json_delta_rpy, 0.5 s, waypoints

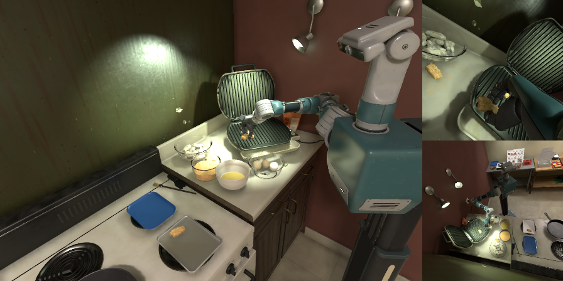R 340 -492 150, 3 -10 -99, 45 -89 11, 20, tips 15 29 124, 24 63 125, 6 64 126, -10 42 60, -21 41 54. Base. Camera 394 557 714, 11 -87 -49, -99 -9 -7

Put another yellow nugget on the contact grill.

{"arm": {"position": {"x": -57.0, "y": -117.7, "z": -2.0}, "rotation": {"roll": -1.3, "pitch": -0.9, "yaw": -4.7}, "grip": 0.06, "thumb": {"thumb_x": 0.1, "thumb_y": 3.6, "thumb_z": -0.7}, "index": {"index_x": -1.1, "index_y": -2.1, "index_z": -1.0}, "middle": {"middle_x": 0.0, "middle_y": -2.0, "middle_z": -1.0}, "ring": {"ring_x": -0.1, "ring_y": -1.1, "ring_z": 2.1}, "little": {"little_x": 0.8, "little_y": -1.1, "little_z": 2.0}}, "base": {"forward": 0.0, "left": -0.1, "turn_left": 0.0}}
